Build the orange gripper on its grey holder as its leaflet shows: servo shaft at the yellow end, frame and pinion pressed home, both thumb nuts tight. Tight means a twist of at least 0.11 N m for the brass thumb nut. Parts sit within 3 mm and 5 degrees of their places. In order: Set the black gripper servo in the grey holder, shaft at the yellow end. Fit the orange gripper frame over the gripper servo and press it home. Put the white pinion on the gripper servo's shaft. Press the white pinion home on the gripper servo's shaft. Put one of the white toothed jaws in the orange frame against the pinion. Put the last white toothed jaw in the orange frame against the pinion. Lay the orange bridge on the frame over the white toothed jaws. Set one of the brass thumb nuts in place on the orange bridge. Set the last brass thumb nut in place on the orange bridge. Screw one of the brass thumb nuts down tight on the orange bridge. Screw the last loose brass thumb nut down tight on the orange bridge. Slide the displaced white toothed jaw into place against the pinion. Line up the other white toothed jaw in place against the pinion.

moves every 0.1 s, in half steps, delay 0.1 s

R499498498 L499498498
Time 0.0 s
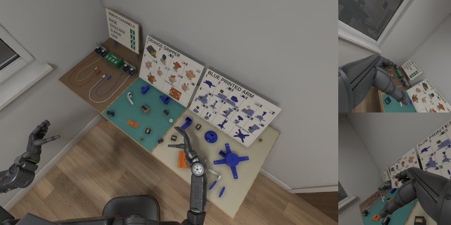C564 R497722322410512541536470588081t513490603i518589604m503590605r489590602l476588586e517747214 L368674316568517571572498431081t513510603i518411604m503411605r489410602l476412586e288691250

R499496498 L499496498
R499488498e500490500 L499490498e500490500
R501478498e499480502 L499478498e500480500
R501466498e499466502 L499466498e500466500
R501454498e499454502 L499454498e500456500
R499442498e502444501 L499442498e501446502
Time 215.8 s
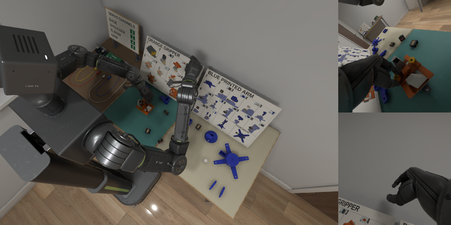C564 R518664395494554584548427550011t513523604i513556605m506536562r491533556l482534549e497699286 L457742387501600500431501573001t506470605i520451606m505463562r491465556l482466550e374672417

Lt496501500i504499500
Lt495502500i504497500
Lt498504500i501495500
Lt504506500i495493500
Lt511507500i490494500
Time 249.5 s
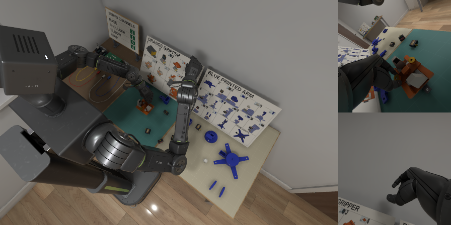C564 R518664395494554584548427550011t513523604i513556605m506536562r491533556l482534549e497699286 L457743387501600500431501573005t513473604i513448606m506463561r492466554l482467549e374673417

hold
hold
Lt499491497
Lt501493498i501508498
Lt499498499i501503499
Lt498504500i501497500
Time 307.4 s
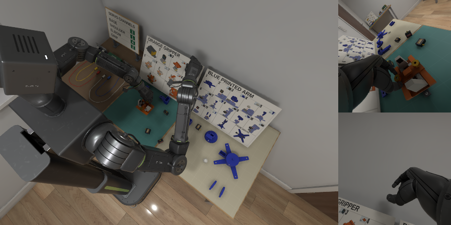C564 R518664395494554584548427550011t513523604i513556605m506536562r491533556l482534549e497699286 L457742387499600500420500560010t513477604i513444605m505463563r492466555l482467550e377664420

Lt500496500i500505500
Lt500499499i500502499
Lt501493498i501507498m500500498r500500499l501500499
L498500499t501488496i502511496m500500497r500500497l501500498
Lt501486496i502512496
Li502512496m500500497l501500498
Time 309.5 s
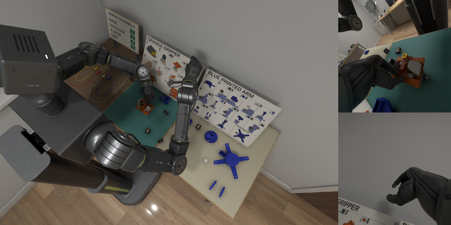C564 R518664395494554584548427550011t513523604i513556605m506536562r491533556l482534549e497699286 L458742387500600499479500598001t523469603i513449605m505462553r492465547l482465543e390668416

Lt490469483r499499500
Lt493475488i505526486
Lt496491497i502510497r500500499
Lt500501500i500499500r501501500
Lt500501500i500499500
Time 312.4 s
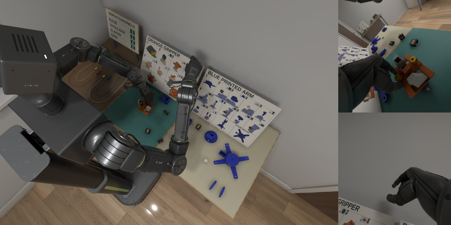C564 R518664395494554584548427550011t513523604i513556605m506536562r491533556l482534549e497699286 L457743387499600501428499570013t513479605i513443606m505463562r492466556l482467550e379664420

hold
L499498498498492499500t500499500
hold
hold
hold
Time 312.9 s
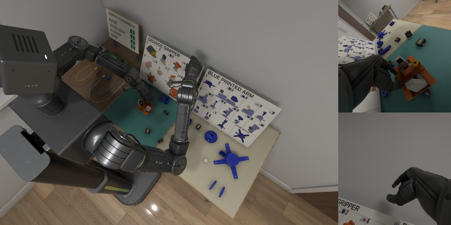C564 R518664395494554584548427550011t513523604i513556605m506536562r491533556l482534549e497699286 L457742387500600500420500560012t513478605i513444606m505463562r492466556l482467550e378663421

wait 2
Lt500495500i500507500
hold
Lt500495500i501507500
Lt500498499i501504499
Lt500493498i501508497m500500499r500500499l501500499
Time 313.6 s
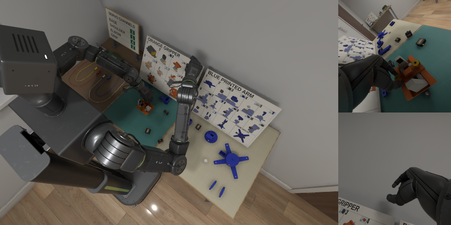C564 R518664395494554584548427550011t513523604i513556605m506536562r491533556l482534549e497699286 L457742387500600500420500560006t513475605i513449606m505463562r492466556l482467550e378663421

Lt501488496i502513495m500500497r500500497l501500498
Lt501485495i502515494
Lm500500497l501500498
Lm500500497r500500498l501500498
Lr500500498
L498500499502502501500t502483494i503517493m500500497r500500498l500500498
L499498498502512501500t504473488i506527487r500500498l500500498
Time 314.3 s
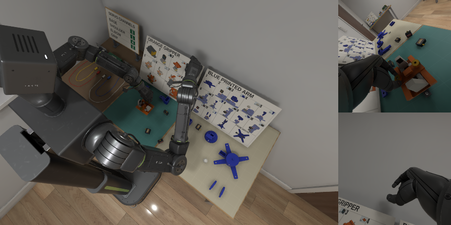C564 R518664395494554584548427550011t513523604i513556605m506536562r491533556l482534549e497699286 L457742387500600500420500560005t512474604i513450605m505463557r492467552l483467547e378663421

L499498498500524500500t505468484i507532482m500500498r500500498
L499498498500538500500t505468484m500500498r500500498l500499498
L499498498500552500500i507532481m500500498r500499498
L501498498500564500500t504468483m500500498
L502498499500574500500
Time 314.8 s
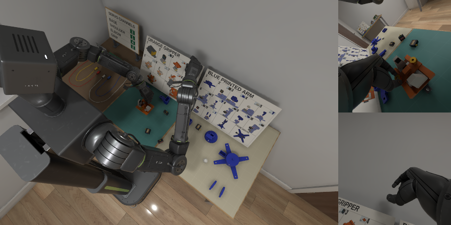C564 R518664395494554584548427550011t513523604i513556605m506536562r491533556l482534549e497699286 L458742387500600501434499576004t515473604i513451605m506463554r492466549l482467544e379664420

L502498499500578500500e555512483
L502498499498578499500t499469484m500499499r500499499l500499499
L501498498498558499500
Lt494470485
hold
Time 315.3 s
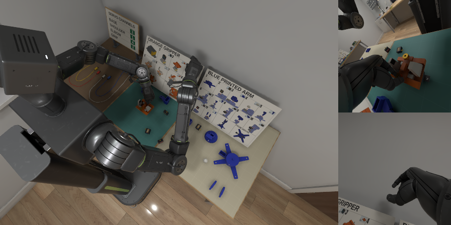C564 R518664395494554584548427550011t513523604i513556605m506536562r491533556l482534549e497699286 L458742387500600500476500597002t522471603i513451605m506462553r492465548l482466543e388667417

hold
Lt494470485r499499499l500499500
hold
Lt495477490i505525487r500499500
Lt498492498i501509497r501500500l500501500
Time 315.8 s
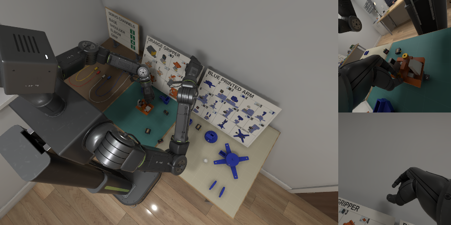C564 R518664395494554584548427550011t513523604i513556605m506536562r491533556l482534549e497699286 L458742387500600500480500598002t519471604i513451605m506462552r491464547l482465543e390667416

Lt502500500i500499500
Lt507510502i499492502r500501500
Lt507509502
Lt507508501i499495500
Lt506508501i499493500m500500501r500500501l501500501
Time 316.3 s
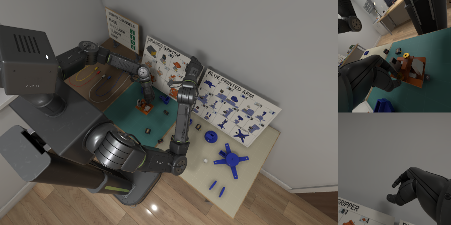C564 R518664395494554584548427550011t513523604i513556605m506536562r491533556l482534549e497699286 L459742387500600500480500598005t514473604i513450605m506462552r492465547l481466543e390667416

Lt501508500i499492500m500503503r500500503l501502502
Lt497506500i500494500m500503505r500501503l501501504
Lt495502500m500501504r500501506l500501503
Lm500500505r500501504
Lm500499505r500500504l500500501
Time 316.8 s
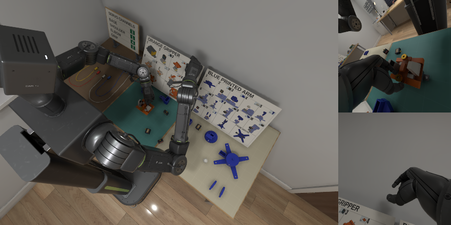C564 R518664395494554584548427550011t513523604i513556605m506536562r491533556l482534549e497699286 L458742387500600500480500598015t515481604i513442605m506464557r492466552l482467547e390667416

L498500499l500500501
Lt499499500l500500501
Li500501500l500500501
Ll500500501
Lr500500501l500500501
L498498499500498500500t500499500i500501500l500500502
L498498499500486500500t500497500i500503500
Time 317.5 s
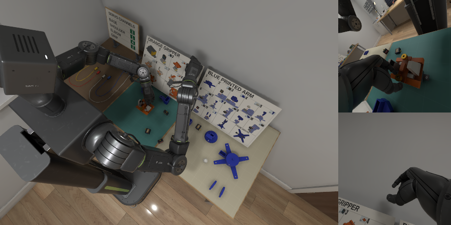C564 R518664395494554584548427550011t513523604i513556605m506536562r491533556l482534549e497699286 L458742387500600500480500598014t513479604i513442605m506464562r492466556l482467549e390667416

L498498499500472500500t501487497i502513497m500500499r500500498l501500500
L496500499502448501500t500499500i500501500m500500501r499500500l501500500
L494500498502428501500t501488497i502512496m500500499r500500499l500500499e453486518
L494498498500414500500t499505502i498495502m500500501r500500501l500500501
L494498498501410498500
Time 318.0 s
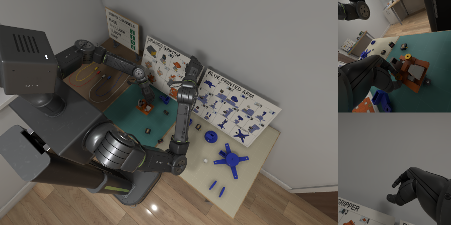C564 R518664395494554584548427550011t513523604i513556605m506536562r491533556l482534549e497699286 L458743387499600501452498588004t513473603i514449604m506464561r492466555l482467549e385666418

L494498498499416498500t500507502i498493502
L495496496499428498500t501503500i500498500e478476512
L495496494497446497500t500500499
L497496495498464499500i500501499
L499498496498480499500t500499500
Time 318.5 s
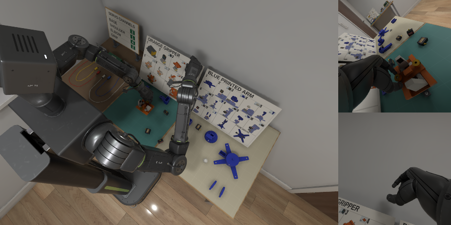C564 R518664395494554584548427550011t513523604i513556605m506536562r491533556l482534549e497699286 L457742387499600501416499554012t513478604i513443606m506464562r492466556l482467550e378661421

L499498498
hold
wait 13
L497500497
hold
hold
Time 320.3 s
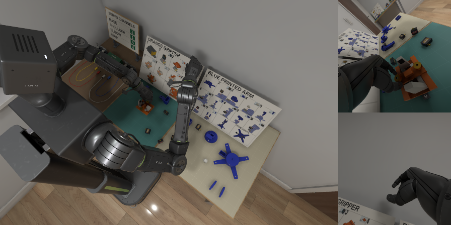C564 R518664395494554584548427550011t513523604i513556605m506536562r491533556l482534549e497699286 L457742387499600500413499548012t513478605i512444605m506464562r492466556l482467550e377662421

hold
hold
hold
hold
hold
hold
L498498499
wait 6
L499498498
hold
hold
hold
Lt500497500i500502500
Lt500495500i500504500
Lt500495500
Lt500495500i501505500
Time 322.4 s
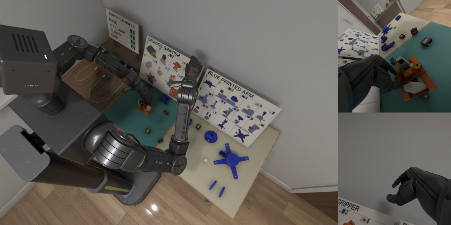C564 R518664395494554584548427550011t513523604i513556605m506536562r491533556l482534549e497699286 L457742387499600500413499548007t513475605i513446605m506464562r492466556l482467550e377662421

Lt500500499i500503500
Lt501495498i501505498r500500499l500500499
Lt501490497i501509497m500500498r500500497l500500498
Lt501485496i502512496m500500497l501500498
Ll501500498
Lt501491498i501508498m500500497r500500498l501500498
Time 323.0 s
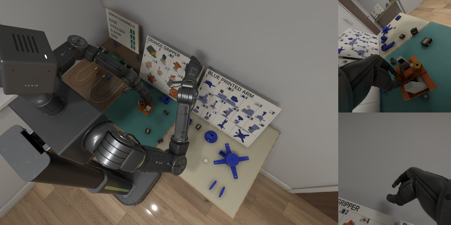C564 R518664395494554584548427550011t513523604i513556605m506536562r491533556l482534549e497699286 L457742387499600500413499548004t512472604i513448605m506463560r492466553l482467548e377662421

Lt501496499i501505499r500500498l500500498
L499498498500502500500t501494498i501507498m500500497r500500498l500500498
L499498498500510500500t501488496i502513496r500500498
L501498498500522500500t502483494i503517493m500500497r500500498l500499498
L501498498500538500500r500500498
L501498498500552500500t502482494i503517494m500500498
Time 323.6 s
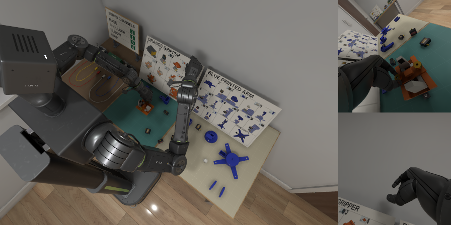C564 R518664395494554584548427550011t513523604i513556605m506536562r491533556l482534549e497699286 L457742387499600500415499552004t513472604i513449605m506463556r492466550l482467545e378661421

L501498498500564500500i503516494m500499498r500499498l500499499
L502498499501574498500l500499499
L502498499499580498500t501479492i504521491
L502498499499578498500t499478490i504523489r499499499l500499499e547520482
L501498498498558499500t498477490i505524489
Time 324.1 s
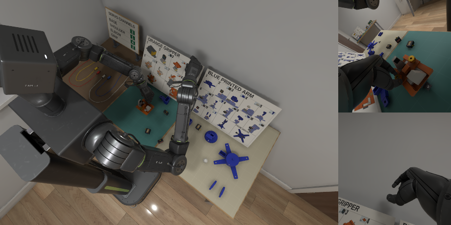C564 R518664395494554584548427550011t513523604i513556605m506536562r491533556l482534549e497699286 L458742387499600501444499583003t517471604i513449605m506462553r492465548l482465543e383663419

L501498498t496476489i505526488
Lt495473486i506528485r500499500
Lt495469484i506531482
Lt499467481i507533479
Lt506480487i505523484
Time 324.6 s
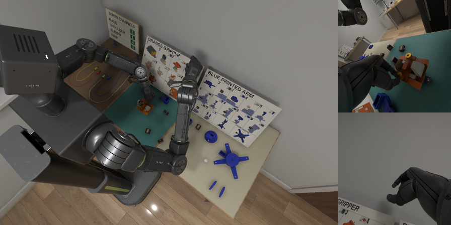C564 R518664395494554584548427550011t513523604i513556605m506536562r491533556l482534549e497699286 L459742387500600500467500594000t510458599i515458602m506462553r491464547l482465543e388665418

Lt509485491i505522486
Lt508486492i504520487
L495500503t507493496i503514492m500500501r500501501l500501501
L501500498t506509504i500498500m500503504r500501504l500501503
L502500499t504522507i498485504m499502508r500501505l501503505
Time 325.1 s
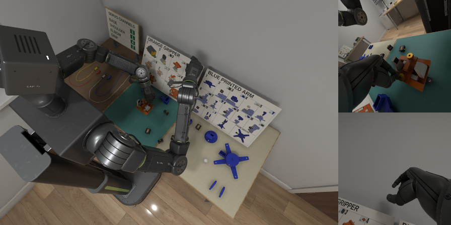C564 R519664395494554584548427549011t513523604i513556605m506536562r491533556l482534549e497699286 L459742387500600500467500594000t508453597i515461601m506462553r492464547l482465543e388665418

Lt503522507i497483504m499501505r500501504l501502505
Lt505519506m500500503
Lt504510502i499493501m500500502r500500502l500500502
Lm500500502r500500502
Lt501501500l500500501
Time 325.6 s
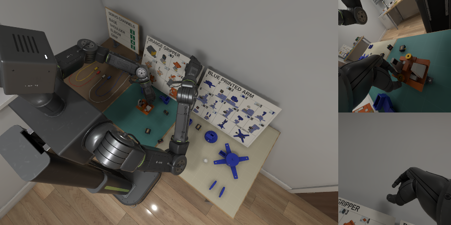C564 R518664396494554584548427550011t513523604i513556605m506536562r491533556l482534549e497699286 L460742387500600500467500594010t512477605i513445605m505464560r492466553l482467549e389665417

Lm500499501r500500501
Lr500500501
hold
L498494499
L498486499
L498480499
L499478498
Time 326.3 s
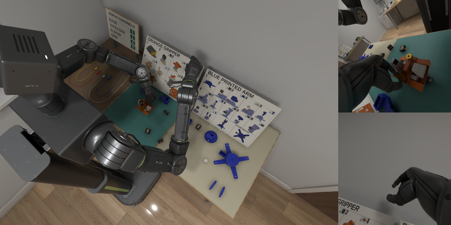C564 R518664395494554584548427550011t513523604i513556605m506536562r491533556l482534549e497699286 L460742387500600500467500594012t513478605i513444605m505463562r492466555l482467550e389665418

L497484497
hold
hold
L498498499
hold
